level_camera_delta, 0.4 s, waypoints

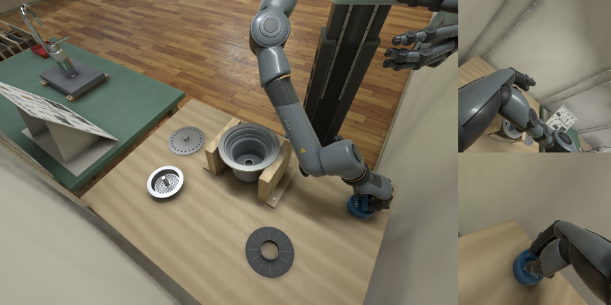R 349 625 294, 9 100 -1, 96 -9 -27, 13, tips 17 31 124, 25 60 125, 6 61 125, -14 61 121. L 280 193 411, -92 8 38, 35 -26 90, 96, tips 17 13 122, 29 -106 124, 6 -107 125, -18 -107 121. Camera 1434, -6 80 60, 100 7 0

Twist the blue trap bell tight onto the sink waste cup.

R498488500500500500487t501517494i499488497m500490497r501490500 L500500500
